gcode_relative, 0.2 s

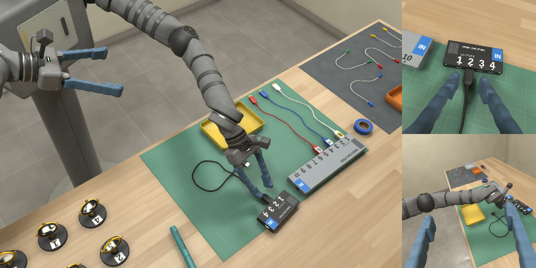R 422 -81 407, 52 77 -37, 83 -56 -2, 124. L 819 55 46, 65 -13 -75, -20 -98 0, 34. Camera 958 -537 1013, -32 54 -78, 84 54 2

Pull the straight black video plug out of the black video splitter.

T2 G91 G1 X8.4 Y-1.6 Z-10.2
